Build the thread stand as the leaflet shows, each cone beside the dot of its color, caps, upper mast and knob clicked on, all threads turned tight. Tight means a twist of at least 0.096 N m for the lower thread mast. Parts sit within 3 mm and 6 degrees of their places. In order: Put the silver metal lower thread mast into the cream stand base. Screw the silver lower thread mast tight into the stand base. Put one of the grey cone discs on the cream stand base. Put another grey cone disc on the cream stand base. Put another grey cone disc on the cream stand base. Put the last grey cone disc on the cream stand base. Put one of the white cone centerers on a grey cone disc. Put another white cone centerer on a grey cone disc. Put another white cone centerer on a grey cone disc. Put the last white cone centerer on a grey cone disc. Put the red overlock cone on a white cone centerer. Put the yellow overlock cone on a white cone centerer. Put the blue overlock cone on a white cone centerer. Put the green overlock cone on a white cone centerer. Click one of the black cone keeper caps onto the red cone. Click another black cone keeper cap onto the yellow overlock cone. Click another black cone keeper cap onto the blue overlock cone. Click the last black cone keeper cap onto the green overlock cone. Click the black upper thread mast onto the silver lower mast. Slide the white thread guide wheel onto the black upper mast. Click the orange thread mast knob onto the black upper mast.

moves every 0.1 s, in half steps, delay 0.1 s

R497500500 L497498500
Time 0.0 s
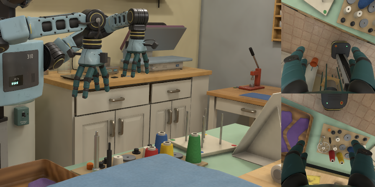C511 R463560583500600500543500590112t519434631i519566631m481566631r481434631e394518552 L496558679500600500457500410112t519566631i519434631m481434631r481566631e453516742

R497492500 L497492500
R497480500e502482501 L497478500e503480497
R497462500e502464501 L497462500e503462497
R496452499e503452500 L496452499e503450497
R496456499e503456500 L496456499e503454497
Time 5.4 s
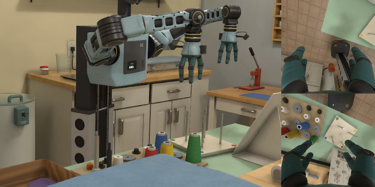C511 R545556640501600500542499591077t519454631i519548631m481548631r481452631e472516620 L603550753500600500451500413112t519566631i519434631m481434631r481566631e564508818

R364532367500486503500t500512500i500489500m500489500r500511500
R362532365500486503500t500512500i500489500m500489500r500511500
R362534365499486502500t500505500i500488500m500488500r500512500
R361534364497486503500t500505500i500495500m500495500r500505500
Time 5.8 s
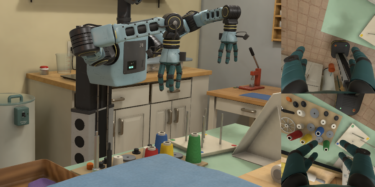C511 R524561619501600501535499594050t519469631i519535631m481535631r481465631e449525615 L603550753500600500451500413112t519566631i519434631m481434631r481566631e564508818

R362534365497484503500i500495500m500494500r500505500
R362534365497484503500t500506499i500493498m500493498r500507498
R362532365497484503500t500501500i500498500m500498500r500502500
R362532365497486503500i500499500r500501500
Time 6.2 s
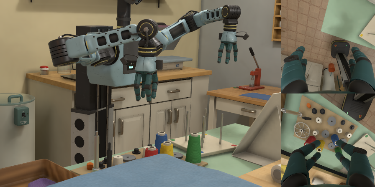C511 R504567598501600501527499596036t519474631i519527631m481526631r481473631e433534617 L602550753500600500451500413112t519566631i519434631m481434631r481566631e564508818

R363532368497486503500m500501500
R370532375499486502500
R392534398
R421536426497492503500
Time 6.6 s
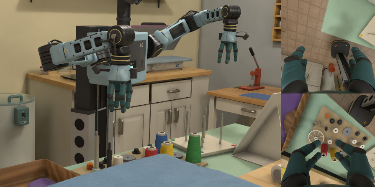C511 R483572577501600501519499598036t519474631i519526631m481526631r481474631e424539621 L602550753500600500451500413112t519566631i519434631m481434631r481566631e564508818

R452526457
hold
hold
R497500500
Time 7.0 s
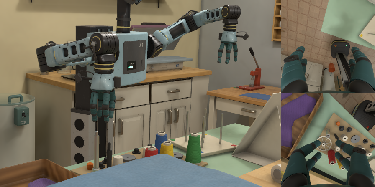C511 R474576568500600501516499599036t519474631i519526631m481526631r481474631e422540622 L602550753500600500451500413112t519566631i519434631m481434631r481566631e564508818

R499500502498500499500
hold
hold
R499520504
